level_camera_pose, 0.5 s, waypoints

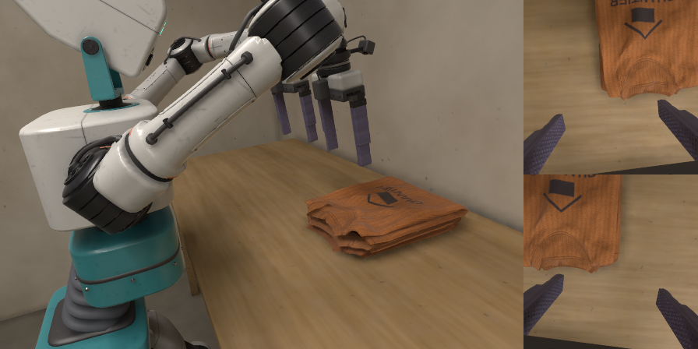R 160 212 721, 13 99 4, 27 1 -96, 128. L 79 213 941, 14 99 4, 42 -2 -91, 128. Base. Camera 1284, -3 32 95, 99 10 0
R540553430513599504527501404128 L520553485514599504542498409128 B500500500

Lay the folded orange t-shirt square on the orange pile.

done
